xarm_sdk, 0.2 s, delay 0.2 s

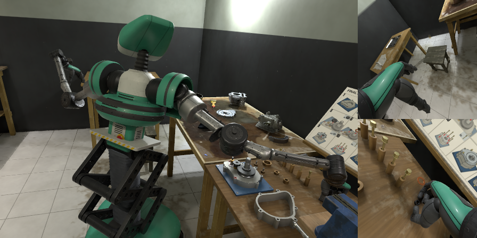R 169 -840 -4, 0 0 -100, 93 -36 0, 12, tips 17 28 107, 17 66 107, 7 44 74, -10 40 66, -21 39 60. L 241 677 168, 0 0 -100, -100 0 0, 96, tips 15 12 123, 21 -106 124, 4 -106 125, -13 -107 122, -28 -104 102. Base. Camera -710 -660 581, 81 44 -39, 50 -86 6
right.set_servo_cartesian([169.4, -839.9, -4.1, -180.0, 0.3, 69.0])
right.set_gripper_position(103)
right.move_thumb(17.2, 28.1, 106.6)
right.move_index(17.4, 65.9, 107.4)
right.move_middle(6.6, 43.6, 74.4)
right.move_ring(-9.8, 40.1, 66.2)
right.move_little(-21.4, 39.0, 59.9)
left.set_servo_cartesian([241.5, 677.1, 167.9, -179.8, -0.1, -89.9])
left.set_gripper_position(850)
left.move_thumb(15.0, 12.0, 123.1)
left.move_index(21.1, -105.7, 124.2)
left.move_middle(4.0, -106.2, 125.3)
left.move_ring(-12.6, -106.9, 121.5)
left.move_little(-28.1, -104.4, 102.2)
base.move(0.0, 0.0, 0.0)

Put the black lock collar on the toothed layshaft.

right.set_servo_cartesian([169.3, -840.0, -4.4, -179.9, 0.3, 69.0])
right.set_gripper_position(60)
right.move_thumb(17.2, 33.1, 106.6)
right.move_index(17.4, 62.0, 108.4)
right.move_middle(6.5, 43.0, 74.5)
right.move_ring(-10.1, 40.1, 66.7)
right.move_little(-20.7, 38.6, 59.4)
left.set_servo_cartesian([241.3, 677.2, 168.0, -179.8, -0.1, -89.9])
base.move(-0.1, 0.0, 0.0)
